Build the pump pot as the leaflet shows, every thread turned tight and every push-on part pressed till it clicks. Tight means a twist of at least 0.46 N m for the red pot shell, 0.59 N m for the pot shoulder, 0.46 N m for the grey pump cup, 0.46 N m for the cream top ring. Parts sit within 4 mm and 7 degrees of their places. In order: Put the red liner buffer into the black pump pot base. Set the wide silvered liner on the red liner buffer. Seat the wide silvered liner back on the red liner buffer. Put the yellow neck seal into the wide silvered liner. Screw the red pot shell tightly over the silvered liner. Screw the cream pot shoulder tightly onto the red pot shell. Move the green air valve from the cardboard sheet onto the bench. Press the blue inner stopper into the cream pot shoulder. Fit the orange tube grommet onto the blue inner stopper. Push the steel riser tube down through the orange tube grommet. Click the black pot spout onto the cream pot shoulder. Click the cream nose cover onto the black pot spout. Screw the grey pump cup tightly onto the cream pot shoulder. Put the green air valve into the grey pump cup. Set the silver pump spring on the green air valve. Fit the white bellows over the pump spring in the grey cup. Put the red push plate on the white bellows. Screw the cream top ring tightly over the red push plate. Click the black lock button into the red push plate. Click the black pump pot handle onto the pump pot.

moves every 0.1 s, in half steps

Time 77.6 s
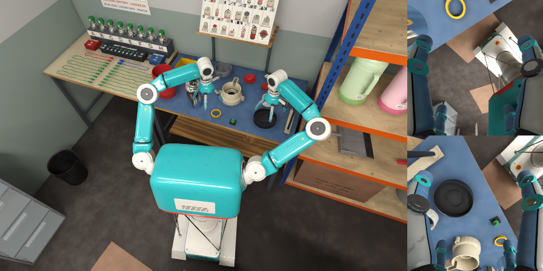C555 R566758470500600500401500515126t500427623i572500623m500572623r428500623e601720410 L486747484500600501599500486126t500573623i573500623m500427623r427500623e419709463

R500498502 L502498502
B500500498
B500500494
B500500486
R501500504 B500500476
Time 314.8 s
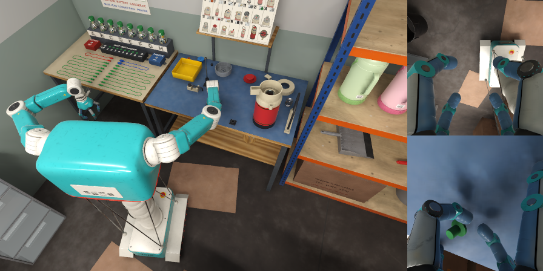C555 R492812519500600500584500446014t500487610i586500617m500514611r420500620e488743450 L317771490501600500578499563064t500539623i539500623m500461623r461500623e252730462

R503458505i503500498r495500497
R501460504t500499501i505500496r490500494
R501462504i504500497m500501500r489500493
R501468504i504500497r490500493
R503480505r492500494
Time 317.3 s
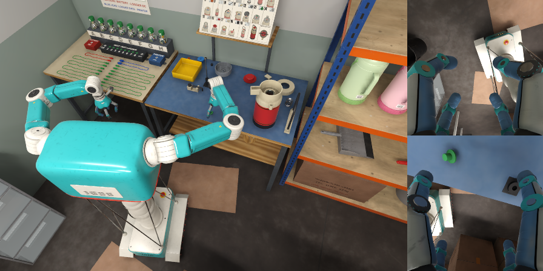C555 R498784493500600501560501420126t500428623i572500623m500573623r427500623e513730425 L348766486500600500596500529064t500539623i539500623m500461623r461500623e274725478

R521432406498540502500 L610482488500542500500e603470539
R521432406498540502500 L603482490500538500500e598464530
R521432406500542502500 L593484493500532500500e588476520
R520434412500538502500 L574488493498524498500
R518440422498532502500 L551490497500514498500
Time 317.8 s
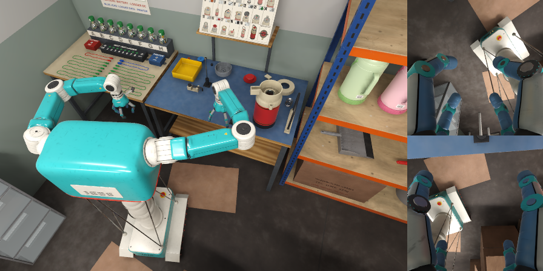C555 R503766467500600501527501404126t500428623i572500623m500573623r427500623e522711401 L372762483500600500600500500064t500539623i539500623m500461623r461500623e299719485

R513452439498524502500 L526494501
R508466459500514500500
R504484480500506500500 L502500502500500500500
R502494498
hold
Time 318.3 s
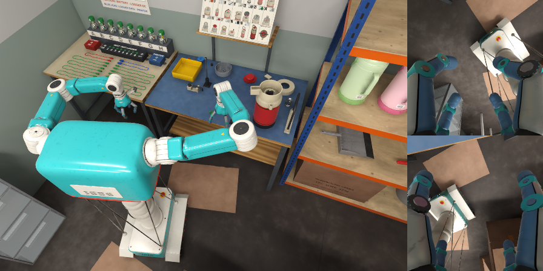C555 R505760459500600501518500402126t500428623i572500623m500573623r427500623e521696390 L374762483500600500600500498064t500539623i539500623m500461623r461500623e302719485

hold
hold
hold
L501498504
R501498504 L503498509
hold
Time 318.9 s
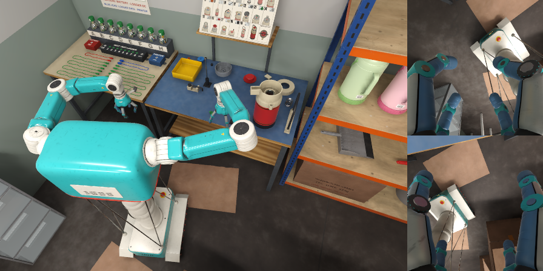C555 R505760459500600500518500402126t500428623i572500623m500573623r427500623e521696390 L374762484500600500600500499064t500539623i539500623m500461623r461500623e302719485

hold
L502500502
B500500496
B500500487
B500500471
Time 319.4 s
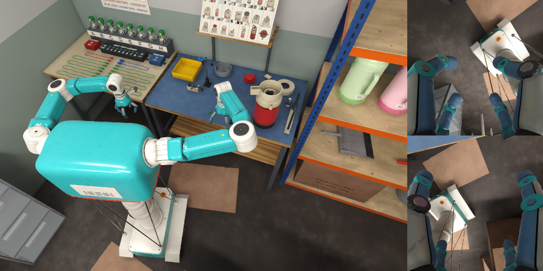C555 R506759457500600500516500401126t500428623i572500623m500573623r427500623e521696389 L376762483500600500600500497064t500539623i539500623m500461623r461500623e303719485

B500500454
R506502503 L508500503 B500502442
B498503432
B497506424
B496508422
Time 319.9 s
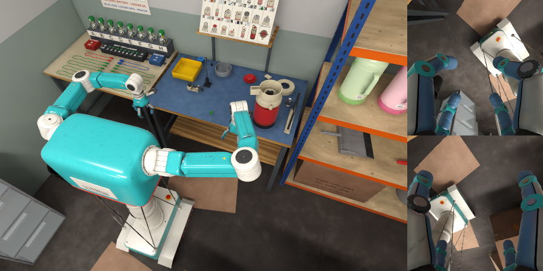C555 R521761424500600500492500400126t500428623i572500623m500573623r427500623e519695357 L401763481499600500596500473064t500539623i539500623m500461623r461500623e327719498

B499507432
B500504438
B501502433
B502503433
B502501444
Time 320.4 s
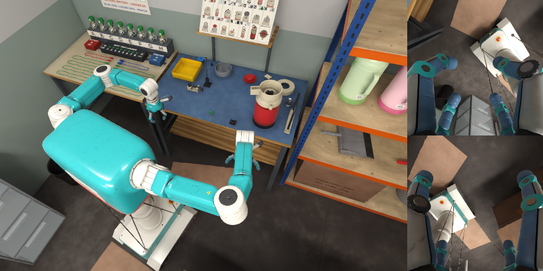C555 R522760388500600500469501405126t500428623i572500623m500573623r427500623e503693322 L419762471500600500588500452064t500539623i539500623m500461623r461500623e354719506

B502499458
B502497469
R502500502 B501497481
L496496499
R496494499500500500500 L494496499
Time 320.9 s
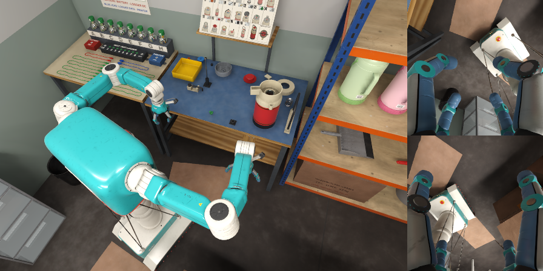C555 R522760378500600500462500407126t500428623i572500623m500573623r427500623e496694311 L425762469500600500584500445064t500539623i539500623m500461623r461500623e364719508

hold
L500498500
R500498500
hold
hold
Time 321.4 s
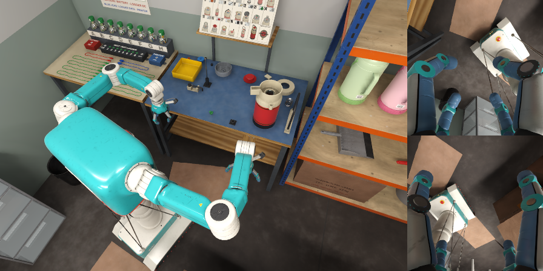C555 R522760378500600500462500407126t500428623i572500623m500573623r427500623e496694311 L425762469500600500584500445064t500539623i539500623m500461623r461500623e364719509

hold
B503500500
B510500500
B521500500
B532500504
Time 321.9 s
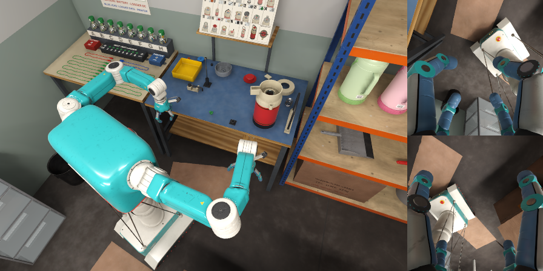C555 R525759380500600500461501408126t500428623i572500623m500573623r427500623e498694312 L430762472500600500583500444064t500539623i539500623m500461623r461500623e369719512

B541501509
B549501509
B556502509
B562502509
B566502509
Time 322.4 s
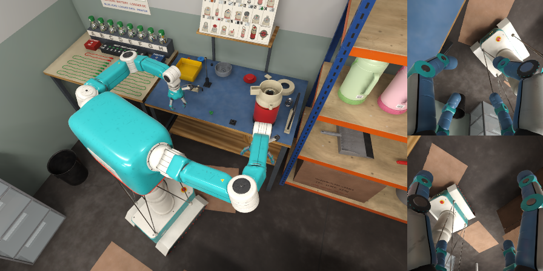C555 R543759403500600501461501408126t500428623i572500623m500573623r427500623e517696334 L447762495500600501583500444064t500539623i539500623m500461623r461500623e386719533

B567503508
B566503507
B564503505
B560502501
B554502501
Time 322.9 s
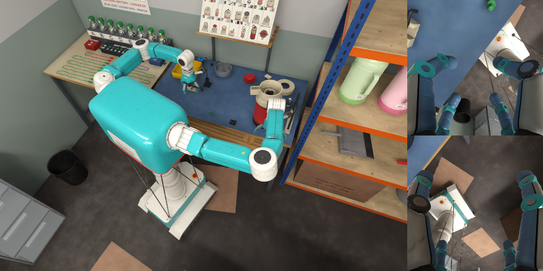C555 R561756430502600501463502407126t500428623i572500623m500573623r427500623e542700365 L463760521502600501584499446064t500539623i539500623m500461623r461500623e405719561

R537524529 B545502498
R533522522 B535502498
B525502496
B515502494
R495498485
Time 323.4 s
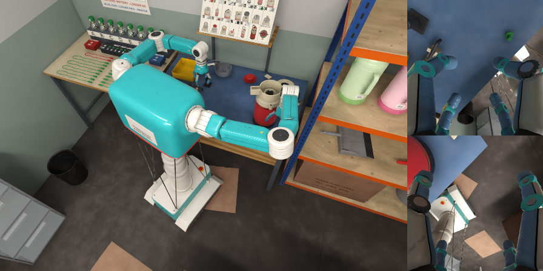C555 R577760447499600499462499407126t500428623i572500623m500573623r427500623e553701379 L479763537499600499584500446064t500539623i539500623m500461623r461500623e416719574

hold
R485492483
R500502502
R509508516
R506504521
